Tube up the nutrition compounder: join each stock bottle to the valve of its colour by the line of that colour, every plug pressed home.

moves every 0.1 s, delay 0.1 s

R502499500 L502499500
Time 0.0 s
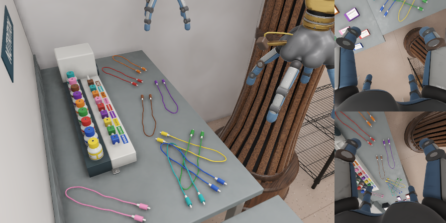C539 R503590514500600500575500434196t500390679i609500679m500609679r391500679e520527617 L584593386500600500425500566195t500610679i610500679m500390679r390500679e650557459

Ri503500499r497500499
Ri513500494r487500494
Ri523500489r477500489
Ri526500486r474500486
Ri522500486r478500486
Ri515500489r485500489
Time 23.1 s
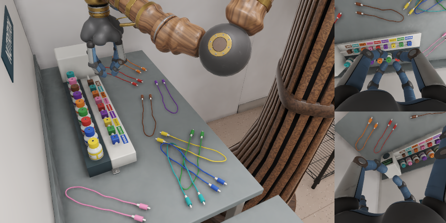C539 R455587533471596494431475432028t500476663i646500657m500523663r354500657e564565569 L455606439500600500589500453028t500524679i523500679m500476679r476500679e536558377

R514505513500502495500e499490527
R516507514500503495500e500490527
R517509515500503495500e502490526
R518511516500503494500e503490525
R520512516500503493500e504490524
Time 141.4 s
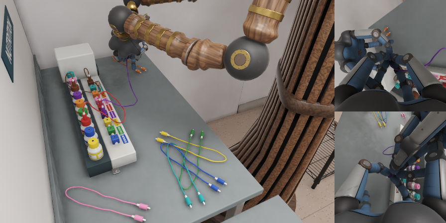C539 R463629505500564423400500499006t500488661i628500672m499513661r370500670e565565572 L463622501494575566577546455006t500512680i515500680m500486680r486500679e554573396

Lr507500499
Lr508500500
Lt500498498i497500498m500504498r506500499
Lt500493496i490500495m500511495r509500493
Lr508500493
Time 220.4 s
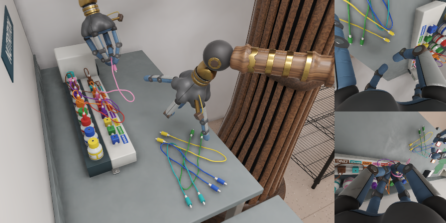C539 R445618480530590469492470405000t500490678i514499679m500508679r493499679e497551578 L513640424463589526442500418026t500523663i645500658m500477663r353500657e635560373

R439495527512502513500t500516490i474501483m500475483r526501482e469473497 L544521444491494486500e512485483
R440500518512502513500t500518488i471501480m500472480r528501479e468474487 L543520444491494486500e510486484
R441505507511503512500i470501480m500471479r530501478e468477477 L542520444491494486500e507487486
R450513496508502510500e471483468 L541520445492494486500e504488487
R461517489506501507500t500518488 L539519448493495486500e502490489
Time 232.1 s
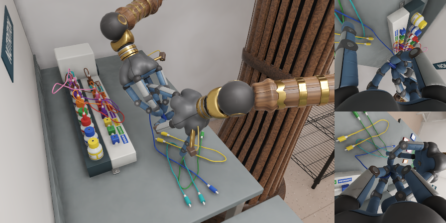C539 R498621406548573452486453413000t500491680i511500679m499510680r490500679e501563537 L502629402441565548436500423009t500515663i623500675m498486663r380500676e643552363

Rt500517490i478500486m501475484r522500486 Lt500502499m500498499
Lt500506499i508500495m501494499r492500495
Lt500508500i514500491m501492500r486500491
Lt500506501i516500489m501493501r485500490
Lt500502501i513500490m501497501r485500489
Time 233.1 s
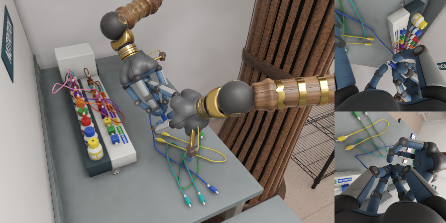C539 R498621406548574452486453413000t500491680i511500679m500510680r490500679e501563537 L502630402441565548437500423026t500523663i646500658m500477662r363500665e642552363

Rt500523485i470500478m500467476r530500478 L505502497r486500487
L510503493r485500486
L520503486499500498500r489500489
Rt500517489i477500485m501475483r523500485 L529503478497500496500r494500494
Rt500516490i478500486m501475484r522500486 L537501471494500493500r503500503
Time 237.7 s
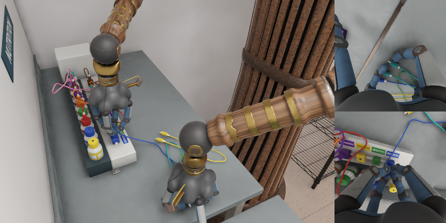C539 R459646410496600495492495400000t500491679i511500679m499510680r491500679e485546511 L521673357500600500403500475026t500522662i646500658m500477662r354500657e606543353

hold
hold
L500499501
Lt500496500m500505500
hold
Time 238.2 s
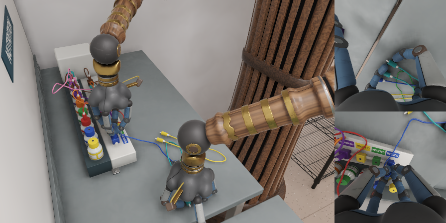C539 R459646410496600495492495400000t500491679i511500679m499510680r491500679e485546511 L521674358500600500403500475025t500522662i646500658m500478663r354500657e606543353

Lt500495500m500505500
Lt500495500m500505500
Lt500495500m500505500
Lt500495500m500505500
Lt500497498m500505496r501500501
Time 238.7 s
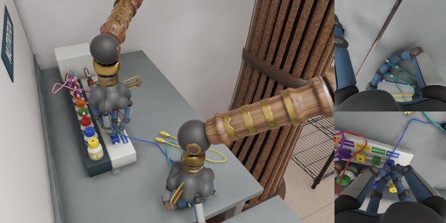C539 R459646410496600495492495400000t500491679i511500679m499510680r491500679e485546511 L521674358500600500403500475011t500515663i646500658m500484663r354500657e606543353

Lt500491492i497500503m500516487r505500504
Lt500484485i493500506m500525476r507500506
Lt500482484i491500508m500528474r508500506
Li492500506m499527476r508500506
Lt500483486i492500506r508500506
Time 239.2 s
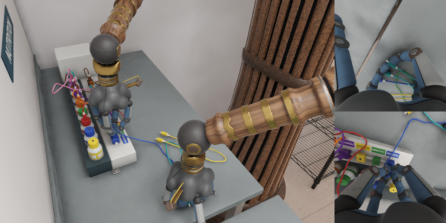C539 R459646410496600495492495400000t500491679i511500679m499510680r491500679e485546511 L521674358500600500403500475007t500513661i640500663m501487661r360500663e606543353

Li493500505r508500506
Lr508500505
L500500500499501500500r508500505
Li501500499r508500505
hold
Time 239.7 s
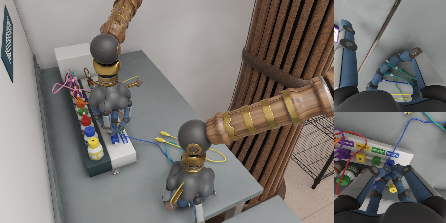C539 R459646410496600495492495400000t500491679i511500679m499510680r491500679e485546511 L521674358500600501403500475006t500513661i628500672m501487661r365500666e606543353

hold
hold
Lr508500505
hold
hold
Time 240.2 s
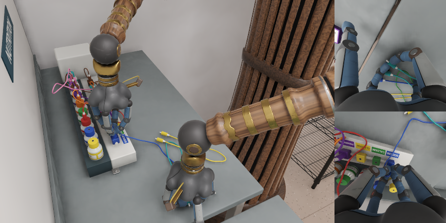C539 R459646410496600495492495400000t500491679i511500679m499510680r491500679e485546511 L520674358500600501403500475006t500513661i624500674m501487661r366500667e606543353

hold
L501496500
R502505502t500522486i471500479m501468477r529500479 L500491500
R502503502t500513490i480500485m501478484r520500485 L496481498r508500505
R502502502t500497497i498500495m501498494r501500495 L492472495r508500505
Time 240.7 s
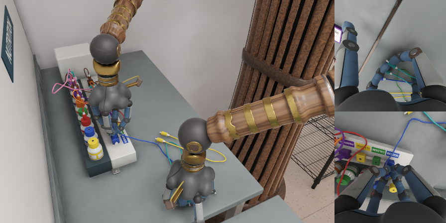C539 R459646410496600495492495400000t500491679i511500679m499510680r491500679e485546511 L520671357500600500403500475006t500513661i624500674m501487661r373500671e607542352

R502500502t500486500i511500499m501512498r487500499 L486464489r509500505
R502496502t500485501i514500501m501514500r485500501 L481459485
R501487503t500487502i514500503m501515502r485500503e494494501 L478456484500499500500
R501479506i507500502m500507502r493500502 L479457486500497500500r503500501
R502472514498500498500t500499500i501500501m500502501r499500501 L484462499500490500500
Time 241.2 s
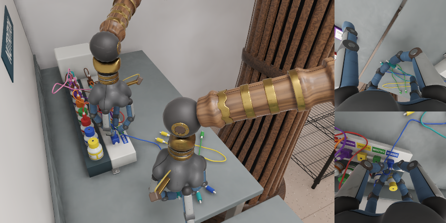C539 R459643410496600495492495400030t500475679i524500679m500524679r476500679e484546513 L511650349500600500403500474006t500513661i624500674m501487661r382500676e605533345

R502469524496500496500t500501500i499500500m500499500r501500500 L491469513500482500500
R502473535495499494500t500502500e503511543 L500478530500474500500e506513508
R502479543494498492500 L507484542500468500500e512523514
R502482547493498492500 L511489548500466500500
R502484549493499492500 L512491547500465500500
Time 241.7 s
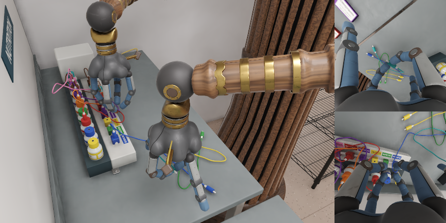C539 R460629426505599486493487401029t500476679i524500679m500524679r476500679e484550534 L509637362499600500424499435006t500513661i624500674m501487661r384500677e608535346

R502486549493499491500 L512492548500465500500
R502487549493498491500e517505545 L511492548500465500500
R502487549493498491500e515501544 L512492548500464499500
R502486550493498491500e505490548 L511492550500464499500
R502484556492498490500e493473558 L507494555500460500500
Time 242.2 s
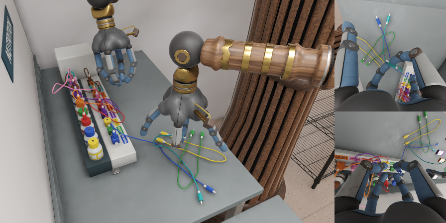C539 R462621451519594472493473404029t500476679i524500679m500524679r476500679e494555562 L515632387500600499481499402006t500513661i624500674m501487661r384500677e616550359

R501483562491498488500e498471560 L502495559500456500500
R501483564491498488500e512482551 L494499560500455500500
R502483561491497488500 L486504557500457500500
R503486551493497490500 L483506551500461500500
R502490535495498492500 L484507541500468500500
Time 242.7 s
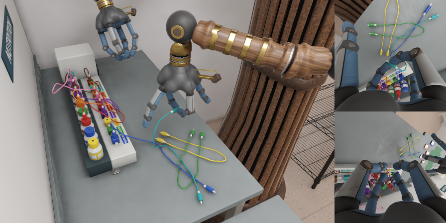C539 R463612483537583459490460409029t500476679i524500679m500524679r476500679e500546592 L512631418500600499558500419006t500513661i624500674m501487661r384500677e614570388

R502492524497499494500 L486507534500472500500
R502493521497499495500 L487507531500473501500e483507532
R502495515 L486510531500473501500e479500511
R502497509499499498500 L485513531499473501500e474494495
R502498505 L484515530500473501500e470491489
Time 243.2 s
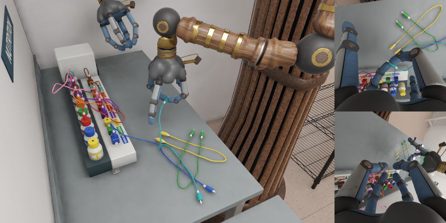C539 R464608495545577455488455412029t500476679i524500679m500524679r476500679e506544600 L503636437501600499592499462006t500513661i624500674m501487661r384500677e604575408

R501498503500500499500 L482518531501474502500e466489488
L479523531500477502500e461486489
L478527532501480501500e456483493
L477527532501486501500e458484502
L478527530501493502500e462487513
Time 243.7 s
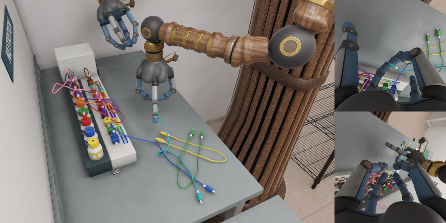C539 R464608496546576455487455412029t500476679i524500679m500524679r476500679e507544600 L492649455502600498600498505006t500513661i624500674m501487661r384500677e584569404

L479528530501497502500e466488519
L481529527
L483529524
L488526515
L494522506
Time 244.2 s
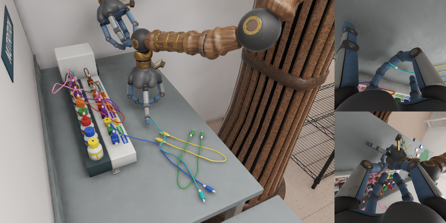C539 R464608496546576455487455412029t500476679i524500679m500524679r476500679e507544600 L482665470502600498599499510006t500513661i624500674m501487661r384500677e565562415

L498519500
L500515498t500487490i504500498m499521483
L501511499t500495497i501500500m500508495
R501500500 L502511499t500501500i499499501m500501500
L502511499t500501499i498499501m500499499
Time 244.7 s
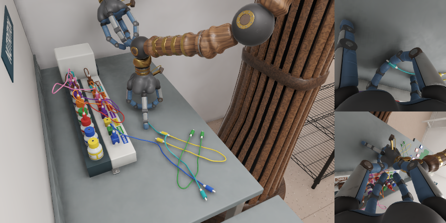C539 R464607496546576455487455412029t500476679i524500679m500524679r476500679e507544600 L480672470500600499600500510008t500514662i626501673m501486662r383502676e562561420

Lt500502499m500499499
L503510499t500502499i501498499m500498499
L503507498t500506500i504498497m500494500r493498497
L503498498t500507501i509497494m499493501r487497493
L503487499t500505501r475497485e502500492
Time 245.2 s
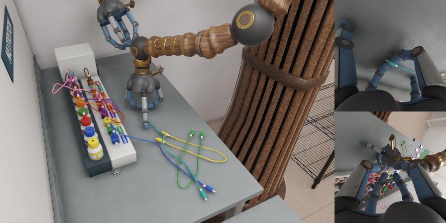C539 R464608496546576455487455412029t500476679i524500679m500524679r476500679e506544600 L480672470500600499600500510018t500519661i627501672m501482661r381502675e562561420

L502473499t500502501i517499487r479498486e502499487
L502464500i511500491r485500489
L502470500i508501493
L502480500i503501497
L501490499
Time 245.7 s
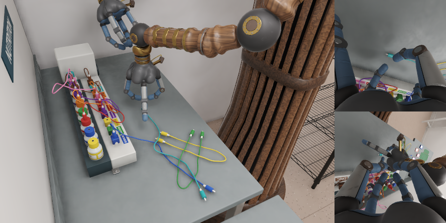C539 R464607496546576455487455412029t500476679i524500679m500524679r476500679e507544600 L480659470500600499600500509026t500523662i644500659m500477663r355500659e565562414

Li502500499
hold
hold
hold
Li501500499
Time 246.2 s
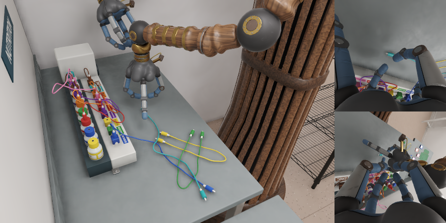C539 R464608496546576455487455412029t500476679i524500679m500524679r476500679e507544600 L480657470500600499600500509026t500523662i645500658m500477663r354500658e564562414

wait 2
R502499499
R502499498 L502500498
hold
L502499499
hold
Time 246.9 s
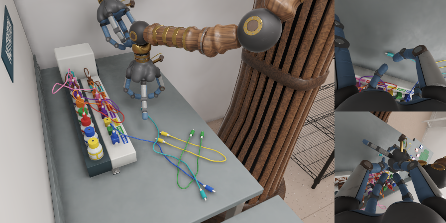C539 R464608496546576455487455412029t500476679i524500679m500524679r476500679e507544600 L481657470500600499600500509026t500523662i645500659m500477663r354500658e565562414

hold
L509500494500502500500
L517500488500504500500
L525500482501506500500
L530500479500508500500
L532500478500508500500
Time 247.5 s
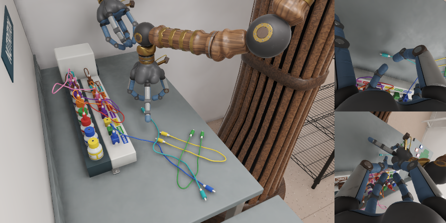C539 R464608496546576454487455412029t500476679i524500679m500524679r476500679e507544600 L486657465500600500600500504026t500523662i645500659m500477663r354500658e573565410

L530500479500507500500
R501500500 L528501480499507499500
L527501481499507499500
L526500481499507499500e518499480
L527500480499507499500e508490463
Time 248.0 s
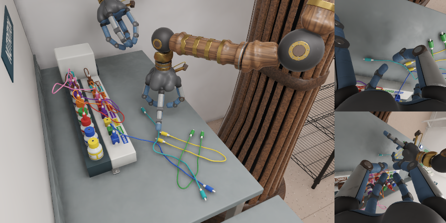C539 R464608496546576454487455412029t500476679i524500679m500524679r476500679e507544600 L502657455499600500599501489026t500523662i645500659m500477663r354500658e593572406

L531501475500508499500e504482449
L537501472500510499500e511482450
L539501470500510499500e518484458
L539501472500510498500e523487467
L536500474500509498500e524489474
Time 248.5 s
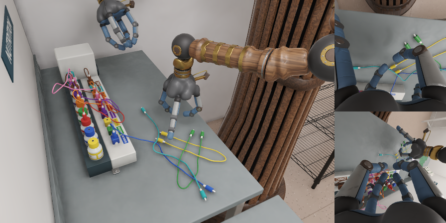C539 R464608495546576455487455412029t500476679i524500679m500524679r476500679e506544600 L518658442498600500596501473026t500523662i645500659m500477663r354500658e602565382

L525500482500506499500e516492483
L512500491500503499500e506496492
L505501496
hold
hold
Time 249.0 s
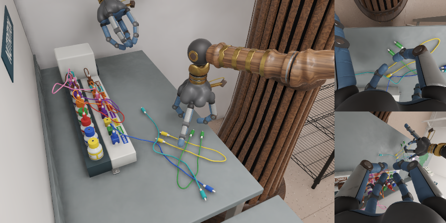C539 R464608496546576455487455412029t500476679i524500679m500524679r476500679e507544600 L529658434499600500593501464026t500523662i645500659m500477663r354500658e611561374

hold
L503504502
L504509505500501500500
L506517510
L507522513
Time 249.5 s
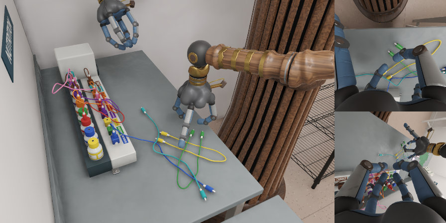C539 R464608496546576455487455412029t500476679i524500679m500524679r476500679e506544600 L530660435500600500593500464026t500523662i645500659m500477663r354500658e610562375

L507524512
L506522508
L503517502
L500510497
L498504493
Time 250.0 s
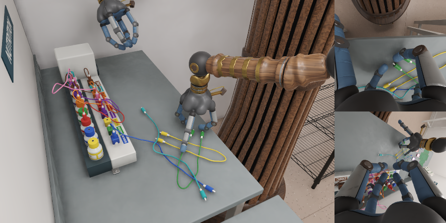C539 R464608496546576455487455412029t500476679i524500679m500524679r476500679e506544600 L532672440500600500593500463026t500523662i645500659m500477663r354500658e609565380

L497501490
L497500488
L497501488
L497501490t500500501
L499501493
